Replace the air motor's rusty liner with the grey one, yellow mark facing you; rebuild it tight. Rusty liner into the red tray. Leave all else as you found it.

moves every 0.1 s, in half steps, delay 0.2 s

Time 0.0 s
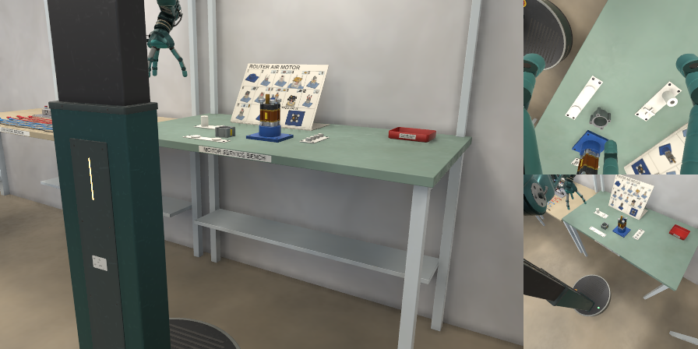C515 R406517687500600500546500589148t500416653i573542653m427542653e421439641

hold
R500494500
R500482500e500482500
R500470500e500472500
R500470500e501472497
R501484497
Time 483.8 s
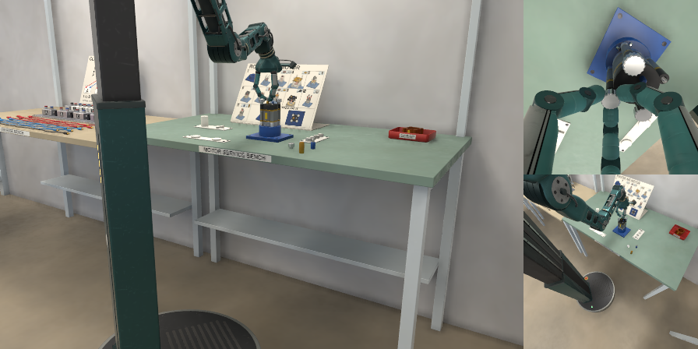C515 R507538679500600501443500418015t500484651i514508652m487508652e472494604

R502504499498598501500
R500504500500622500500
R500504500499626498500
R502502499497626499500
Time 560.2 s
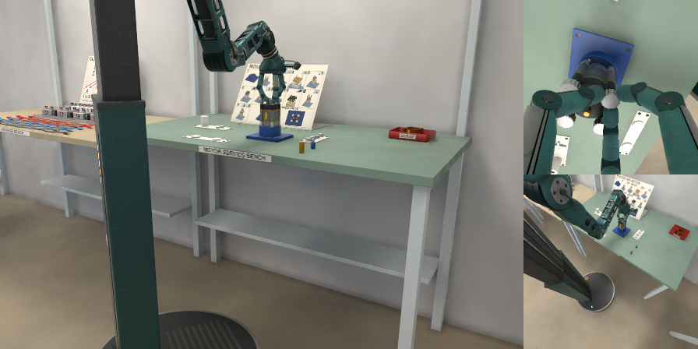C515 R510539663500600500423500436016t500483650i514508651m486508651e469500594

R500500500500626500500t500506497i489494494m511494494
R500498500500626500500t500508497i488493493m513493493
R500498500499618498500t500506498i490494495m510494495
R500496500499572498500t500502499i497498498m504498498
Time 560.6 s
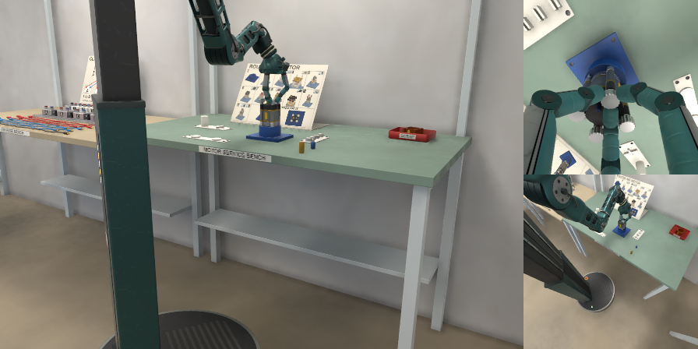C515 R510539663500600500401500514016t500483650i514508651m486508651e469496603

R500494500500512500500t500499500i501500500m499500500
R500494500501446502500t500499500
R500496500500402500500
R499500498500378500500
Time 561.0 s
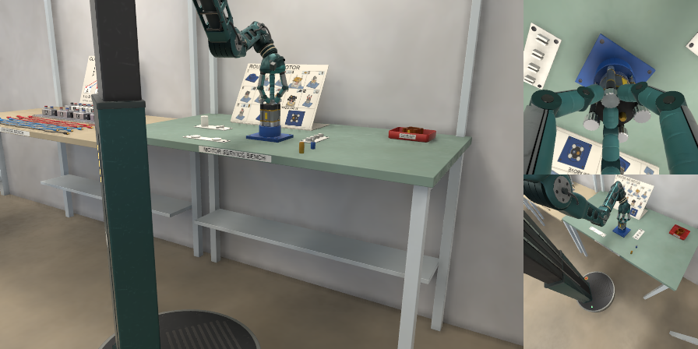C515 R510538663500600500412500548019t500482651i515509652m484509651e472490610

R501504497500374500500
R502504499500374500500
R502504499502382499500t500497501i500500501m498501501
R500500500502426499500t500499501i499499500m501499500
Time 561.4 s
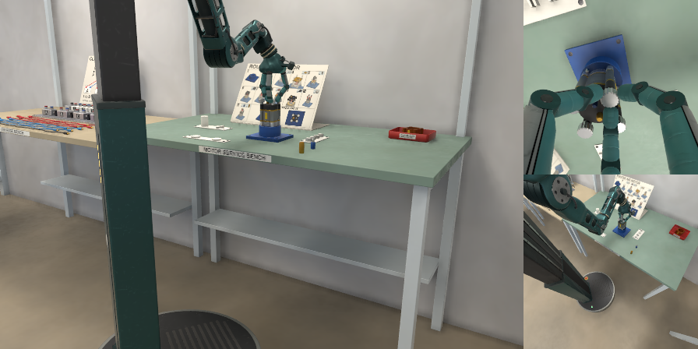C515 R510538663499600500403499477020t500481651i515509651m484509651e469497600

R500500500502474499500t500505498i492496496m508496496
R500500500502502499500t500511496i486492493m514492493
R500500500500514500500t500510495i486492492m514492492
R500500500500554500500t500508496
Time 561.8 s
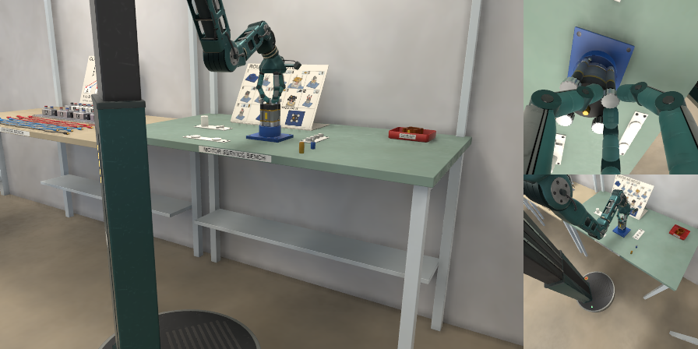C515 R510538663500600500429500430019t500481651i515508651m485509651e470500594

R500500500501598502500
R500500500500622500500
R501500502500626500500
R501500502500626500500
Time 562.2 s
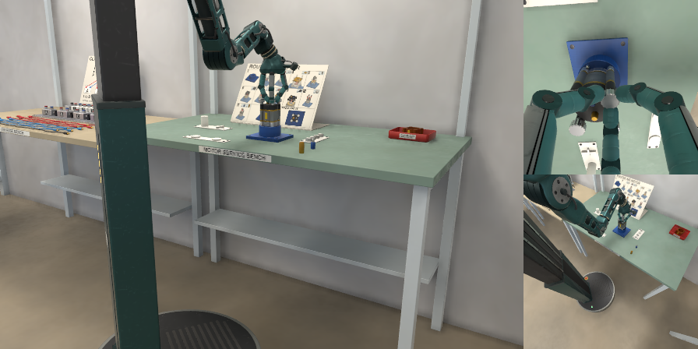C515 R510539662500600500409500459016t500483650i513508651m486508651e469499597

R501498502500618500500
R501498502497578499500
hold
hold
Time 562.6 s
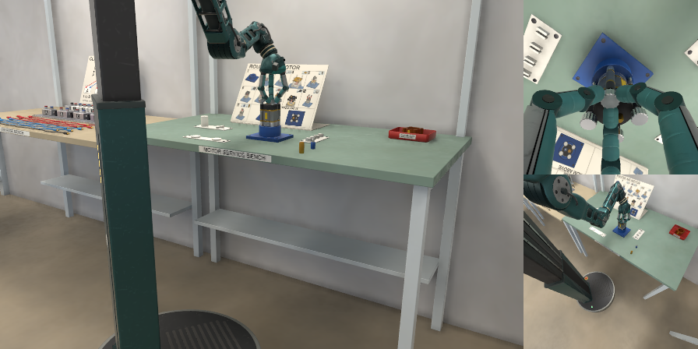C515 R510539663500600501414500551016t500483650i513508651m486508651e471491609

R502498499501500502500
hold
Rt500506498i490495495m510494495
R502496499500494500500t500502499i497498498m504498498
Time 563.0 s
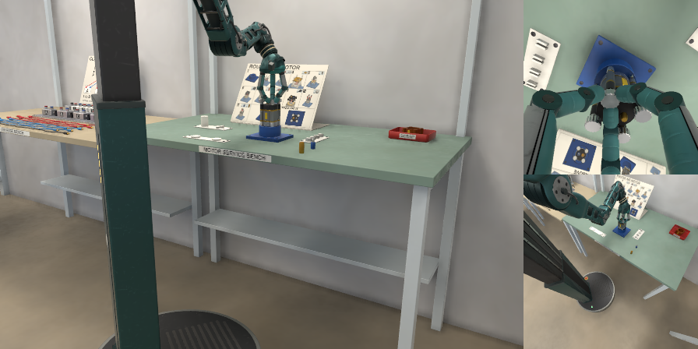C515 R510539663500600500417500556016t500483650i513508651m486508651e472489611

R500494500500480500500t500499500i501500500m499500500
R500496500500440500500
R500498500500400500500
R499502498502378499500
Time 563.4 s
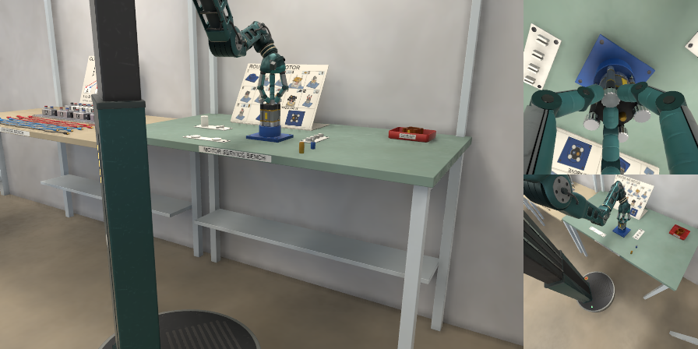C515 R510538663500600500412500548019t500482651i515509652m485509651e472489611

R501504497502376499500
R501504497500374500500i498499499
R502502499500382500500t500498501i499500500m500500501
R500502500502426499500t500503499i494496497m506497497
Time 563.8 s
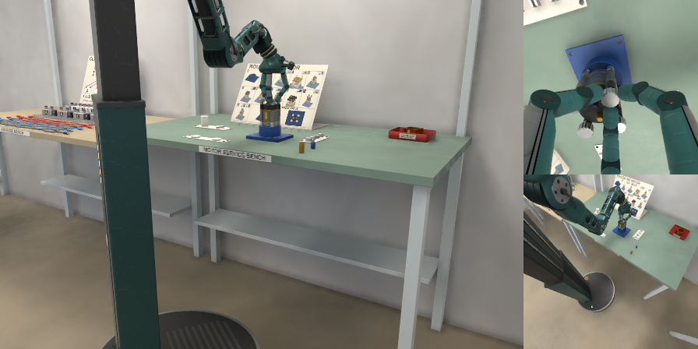C515 R510538663500600500406500467020t500481651i516509651m484509651e469497600

R500500500502474499500t500508497i488493494m512493494
R500500500501502502500t500510496i485492492m514492492
R500500500501516502500
R500500500500554500500
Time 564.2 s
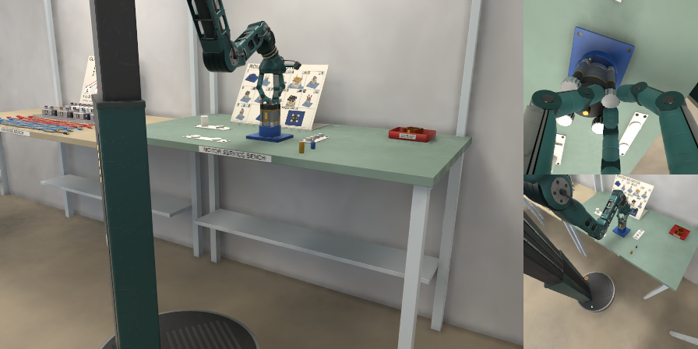C515 R510538663501600500429500430017t500483651i514508651m485508651e469500594

R500500500500596500500
R500500500500622500500
R500500500500628500500
R500500500498628501500
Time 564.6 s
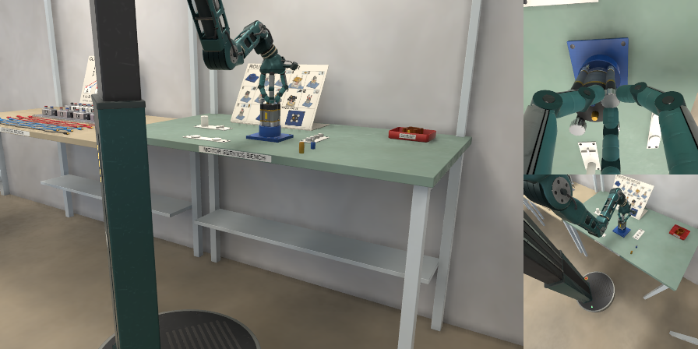C515 R510539663500600500405500469016t500483650i514508651m486508651e469499597

R500498500498616501500t500506497i490495495m510495495
R500496500497570499500t500502499i497498498m503498498
R500494500499514498500t500499500i501500500m499500500
R500496500500448500500t500499500
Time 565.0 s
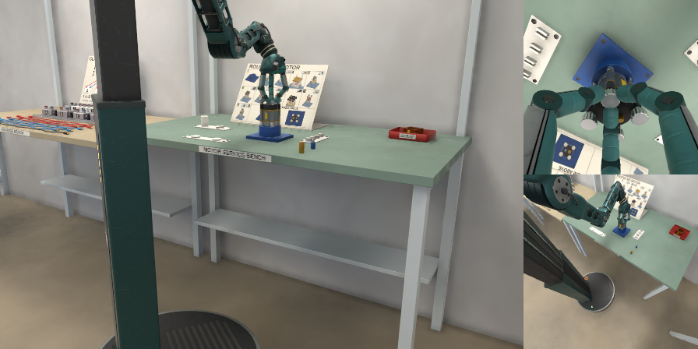C515 R510539663500600500414500550017t500483650i514508651m485508651e471491609

R500498500501400502500
R499500498500378500500
R501504497502374499500
R500504500502374499500
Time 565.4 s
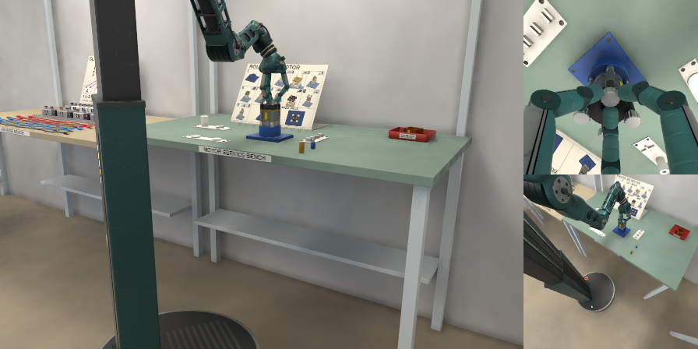C515 R510538663500600500402500521020t500481651i516509651m485509651e470493606

R502502499502382499500t500497501i500500501m499500501
R502500499502426499500t500499501i499500500
Rt500504499i493496497m506496498
R500500500500502500500t500511496i487492493m513492493
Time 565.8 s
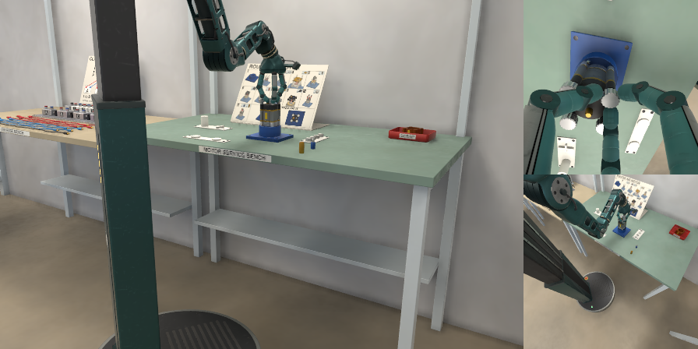C515 R510539663500600499421500439021t500481651i516509652m484509651e469500595

R498500501500516500500t500511495i486492492m514492492
R498500501500554500500t500509496
R498500501501596502500
R498500501500622500500
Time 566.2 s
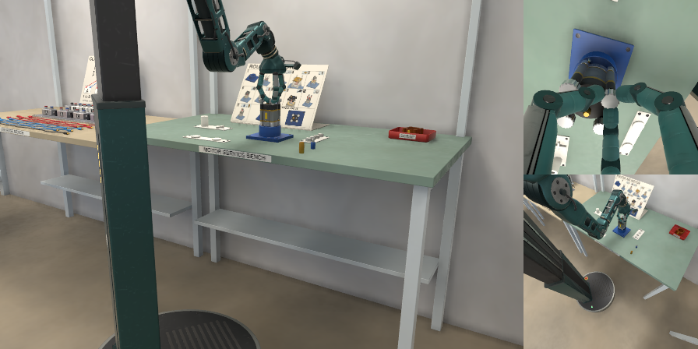C515 R510539662500600500423500436016t500483651i513508651m485508651e469500594

R501498502500628500500
R501498502500628500500
R501498502497620499500
R501498502497578499500
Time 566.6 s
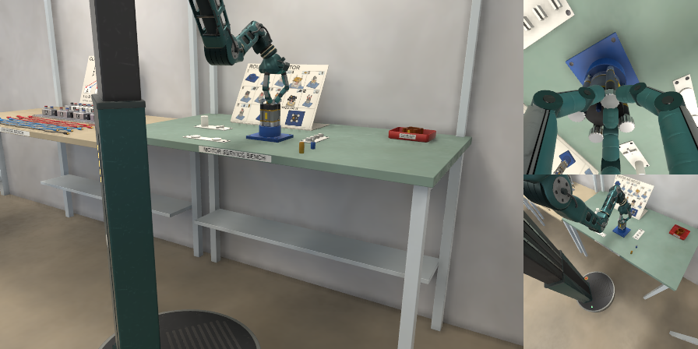C515 R510539662499600501401499513016t500483651i513508651m485508651e469496603

R503498501497534499500
hold
hold
R502496499500494500500t500506497i490495495m510495495
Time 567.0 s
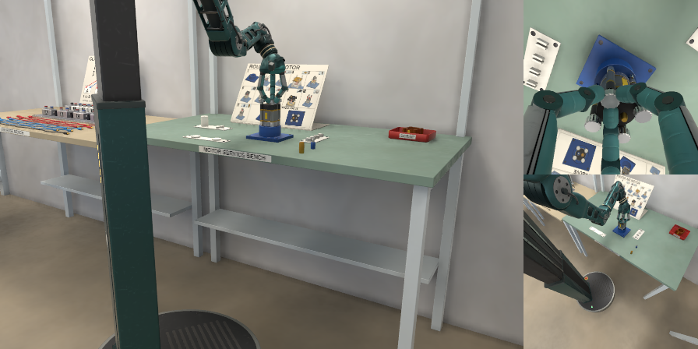C515 R510539663500600500417500556016t500483651i513508651m486508651e472489611

R502494499500480500500t500502499i497498498m503498498
R500494500501442502500t500499500i501500500m499500500
R500496500501402502500t500499500
R499500498500378500500
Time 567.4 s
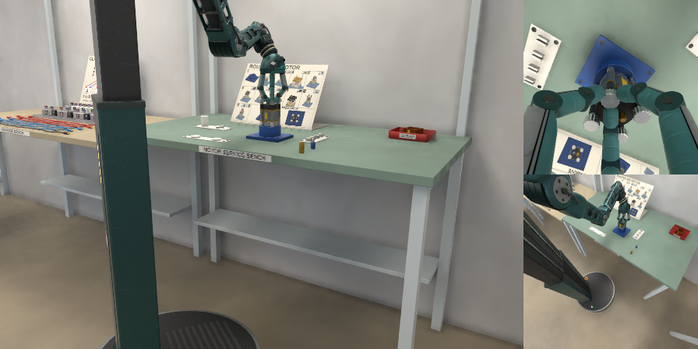C515 R510538663500600500412500548018t500483651i514508651m485509651e472490611

R499504498502374499500m499500500
R499504498502374499500
R502502499502382499500t500497501i502501501m500500501
R502502499502426499500m501499501
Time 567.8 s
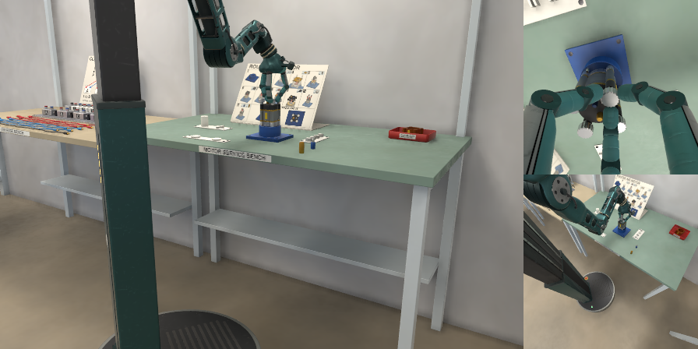C515 R510538663500600500406499467020t500481651i515509651m484509651e469497600

R502500499502474499500i502501501m502499501
R499500498500502500500t500502500i497498499m502499499
R500500500500516500500t500507498i491495496m508495496
R500502500498554501500t500512495i485492492m514492492
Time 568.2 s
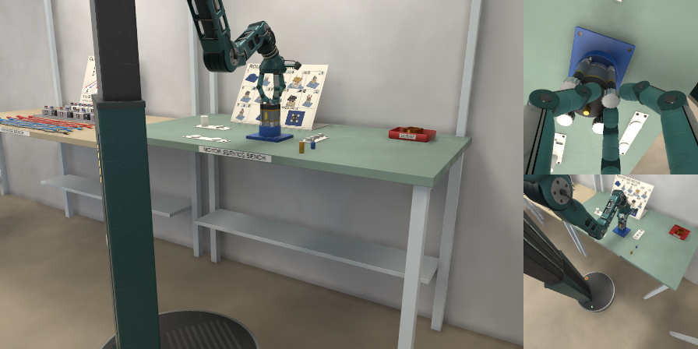C515 R510538663500600501428501430023t500479652i517510652m484509652e470500594

R500500500498596501500t500510495i486492492m514492492
R500500500500622500500t500507496i489493494m512493493
R500500500500628500500t500508496i488493493m513493492
R500498500499626498500
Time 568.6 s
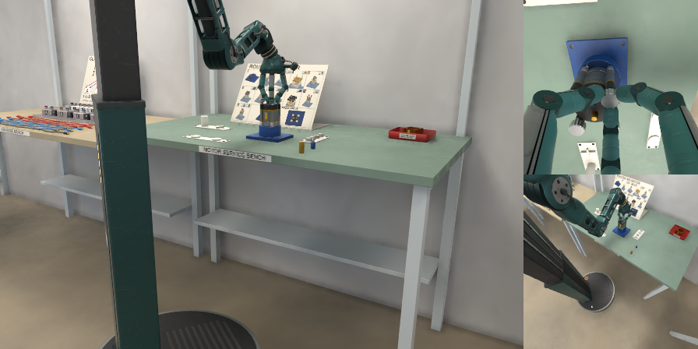C515 R510539663499600500405499469016t500483651i514508651m486508651e469499597

R500498500499618498500t500506497i490495495m510494495
R502496499499570498500t500502499i497498498m503498498
R502494499498514501500t500499500i501500500m499500500
R500494500501448502500t500499500
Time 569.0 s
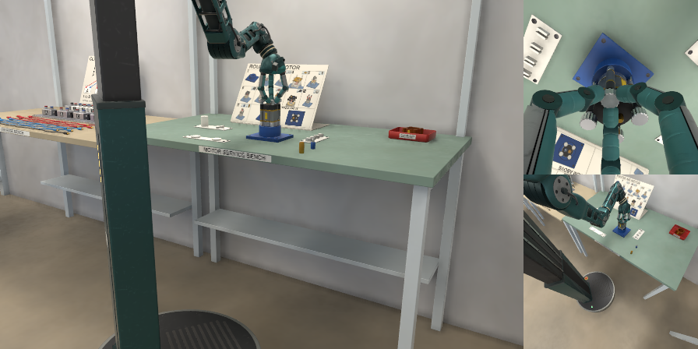C515 R510539663501600500414500551016t500483651i514508651m486508651e471491609

R500496500501400502500
R499500498500376500500
R501504497499374498500
R501504497502374499500
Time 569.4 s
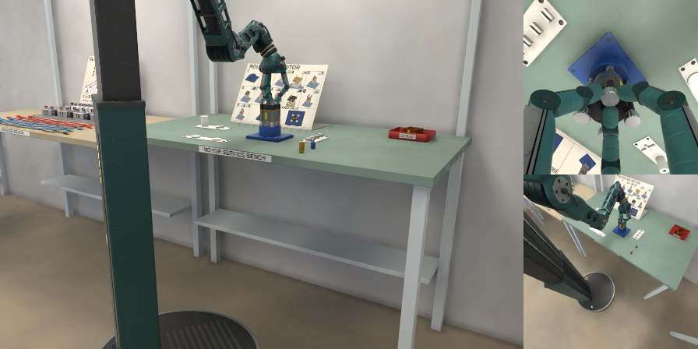C515 R510538663499600500402499521020t500481651i516509651m485509651e470493606

R500502500502382499500t500499501i500500501
R501500502502426499500t500503499i494497497m507496497
Rt500509497i488493494m513493494
R500500500503502501500
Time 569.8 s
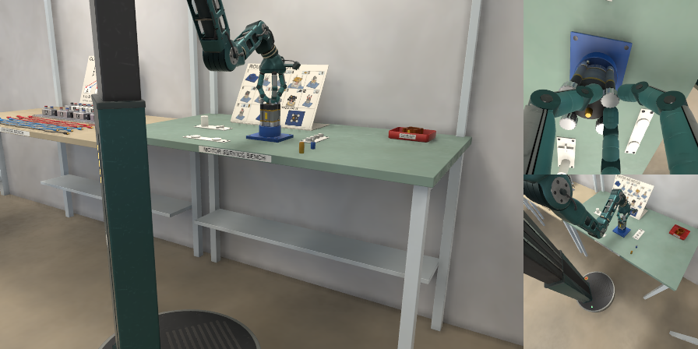C515 R510538663501600499426500433020t500481651i516509652m484509651e469500595

R500500500503516501500t500507497i488493494m512493494
R500500500501554502500
R500500500498596501500t500507496i488493493m512493493
R500500500498622501500t500508496i487493493m513493493
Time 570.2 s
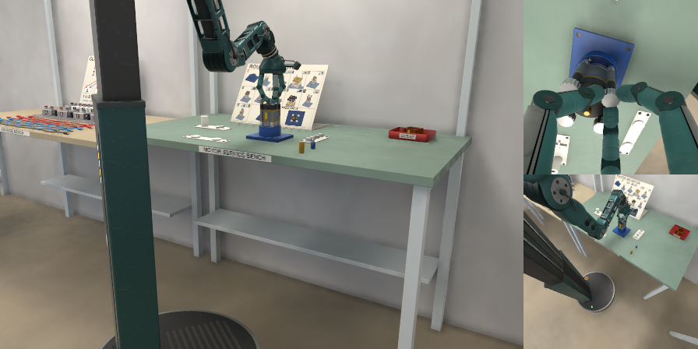C515 R510538663500600500426500433016t500483651i514508651m486508651e469500594

R500500500499626498500
R500500500499626498500
R500500500500618500500
R502500499500578500500
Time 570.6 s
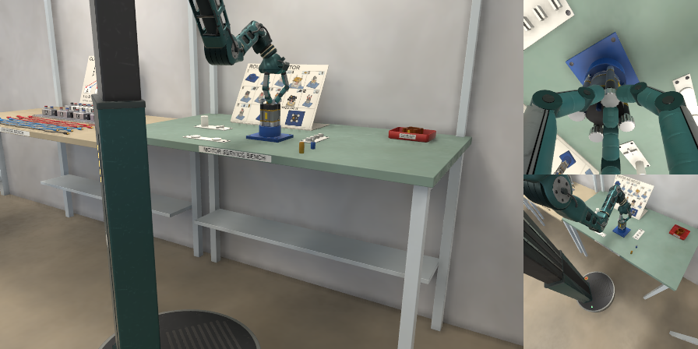C515 R510539663500600500400500502016t500483651i514508651m486508651e469495603

hold
R502498499498506501500
hold
hold
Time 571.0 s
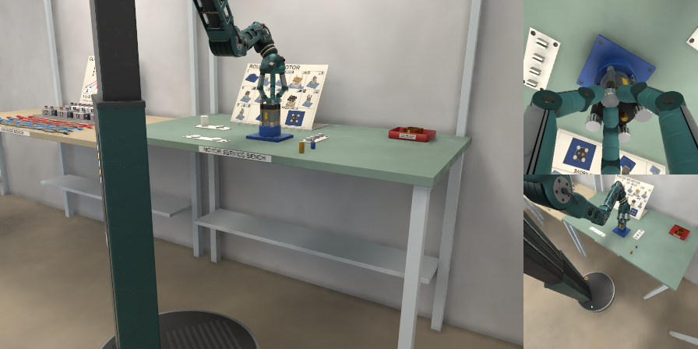C515 R510539663500600500417500556016t500483651i514508651m486508651e472489611

R502498499500492500500t500506497i490495495m510494494
R500496500502480499500t500502499i497498498m504498498
R500496500502442499500t500499500i501500500m499500500
R500496500500402500500t500499500
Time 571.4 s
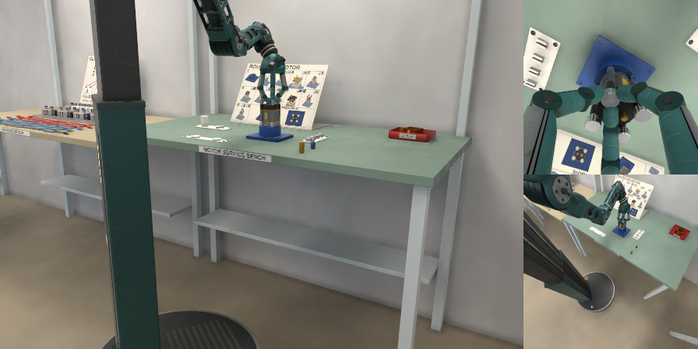C515 R510538663500600499416500554017t500483651i514508651m486508651e472489611

R499500498500378500500
R501504497502374499500
R501504497502372499500
R502502499502382499500t500497502i500500501m498501501
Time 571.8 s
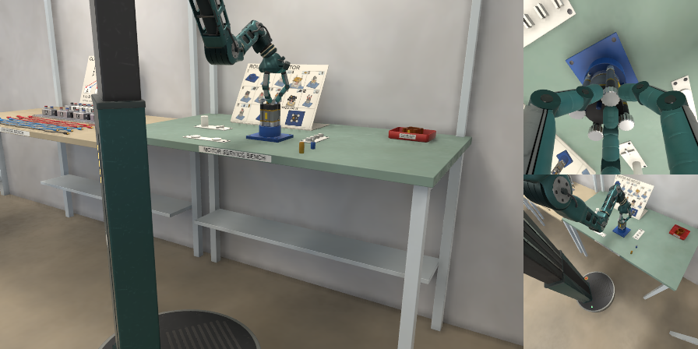C515 R510538663500600499400500500020t500481651i516509652m485509651e470495603

R500500500502426499500t500501500i496498499m504498499
R500500500t500506497i490494495m510494495
R500500500501502502500t500511495i485492492m515491492
R500500500500516500500t500507497i489494494m512493494
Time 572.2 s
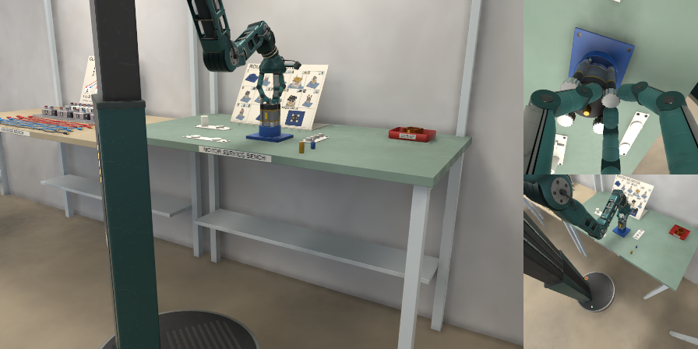C515 R510538663500600500429500430019t500481651i515509652m485509652e470500594

R500500500500554500500t500504499i492495496m509495496
R500500500500596500500
R500500500500622500500t500505498i491495495m510495495
R500500500500626500500t500506497i490494494m511494494
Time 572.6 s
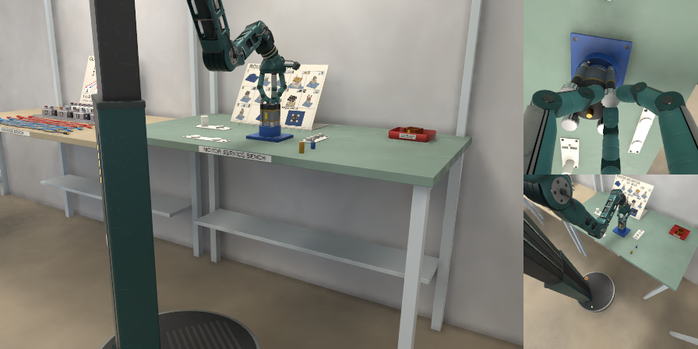C515 R510539663500600500414500450017t500483651i514508651m486508651e469500595

R501500502500626500500t500507496i488493493m513493492
R501498502500618500500t500506497i490495495m511494494
R500496500497572499500t500502500i497498499m503498499
R502494499498514501500t500499500i501500500m499500500
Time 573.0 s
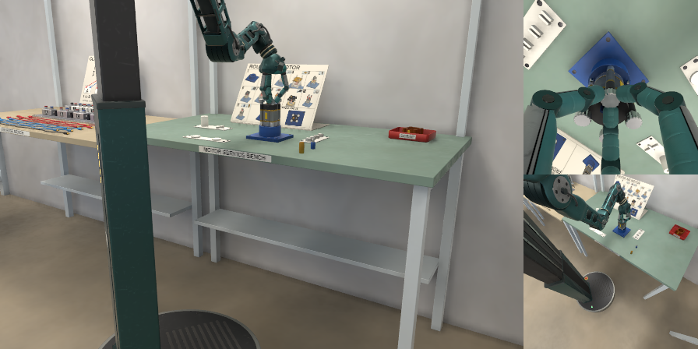C515 R510539663500600501403500525016t500483650i514508651m486508651e470493606

R500496500500448500500t500498500i501501500m499501500
R500498500501400502500
R499500498500376500500
R501502497502374499500
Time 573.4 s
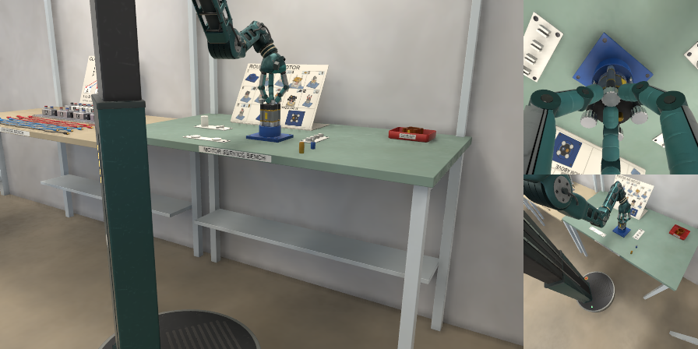C515 R510538663500600500405500532020t500481651i516509652m484509651e471491609

R499504498502374499500
R500502500502382499500t500497502i500500501m498501501
R501500502502426499500t500499501i499499500m501499500
Rt500505498i492495496m508495496
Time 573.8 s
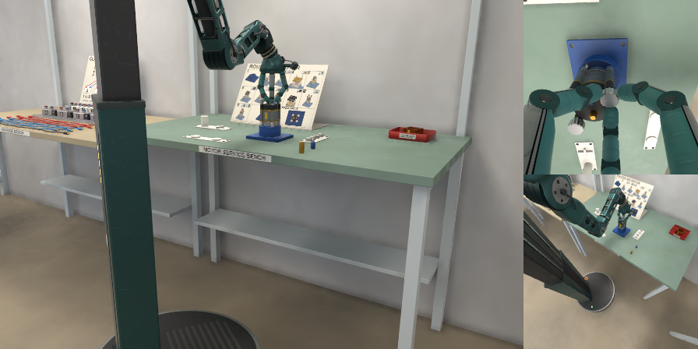C515 R510538663500600499415500447021t500481651i516509651m484509651e469499597

R500500500501502502500t500511495i486492492m515491492
R500500500500516500500t500511496i485491492m515491492
R500500500500554500500t500509496
R500500500500596500500
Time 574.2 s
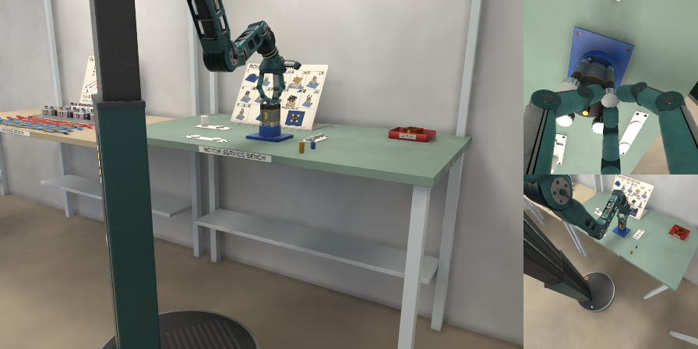C515 R510539663500600500427500432017t500482650i514508651m486508651e470500594

R500500500500622500500
R501500502500628500500
R501500502500626500500
R500500500499618498500
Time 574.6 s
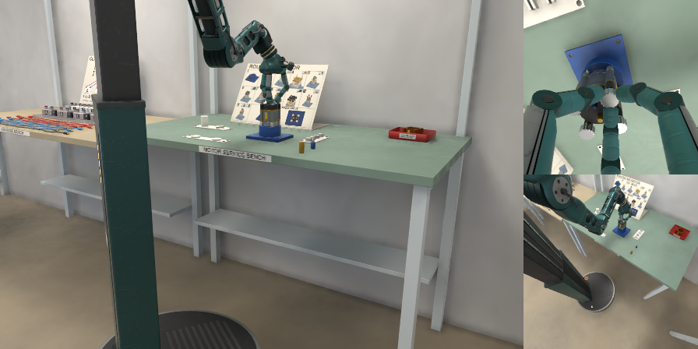C515 R510539663500600500400500492016t500483651i513508651m486508651e469497600

R502500499497578499500
R502500499498532501500
hold
hold
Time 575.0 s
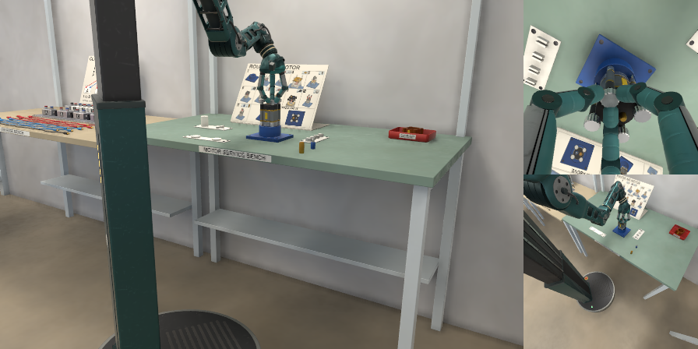C515 R510539663501600500417501556016t500483651i514508651m486508651e472489611

R502496499500494500500t500506497i490494494m511494494
R502494499500480500500t500502499i497498498m504498498
R502496499500440500500t500499500i501500500m499500500
R502496499501400502500t500499500i501500500
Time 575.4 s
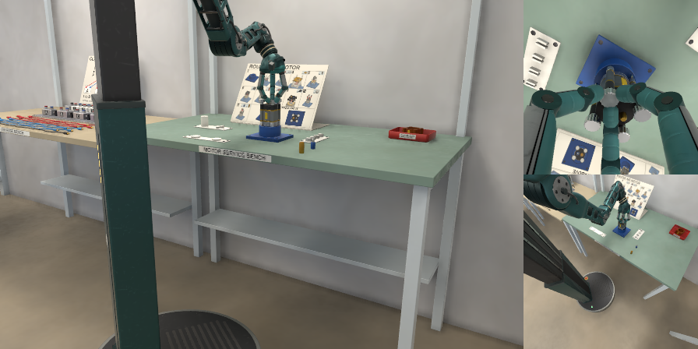C515 R510538663500600500417500555016t500482651i513508651m486508651e472489611

R499500498503378501500
R499502498502374499500
R499504498502374499500
R502502499502382499500t500497502i499500501m498501501
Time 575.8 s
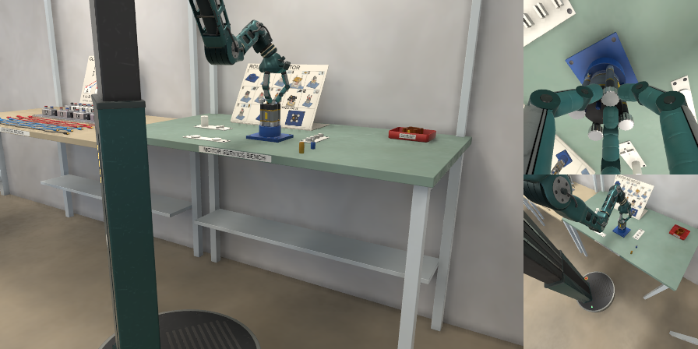C515 R510538663499600500400499499020t500481651i516509652m485509651e470495603

R503502501502426499500t500500501i498499499m502499499
R501500502502474499500t500506498i492495496m508495496
R498500501500502500500t500511495i486492492m515492492
R498500501501516502500t500510495i486492492m515491492
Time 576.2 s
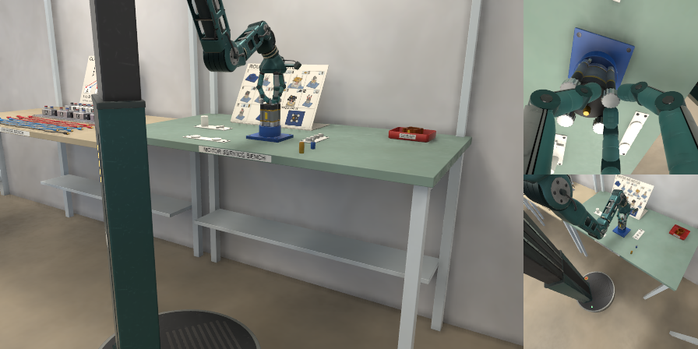C515 R511538663500600500429500430021t500480652i515509652m484509652e470500594

R500500500501554502500t500508496
R500500500500596500500m513492493
R500500500499622498500
R498500501499628498500
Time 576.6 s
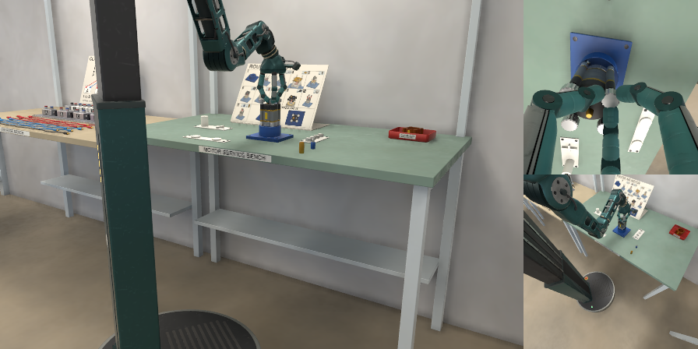C515 R510539663499600500419499442016t500483650i514508651m486508651e469500595

R500500500500628500500
R501498502500620500500
R502498499499578498500
R502498499499532498500
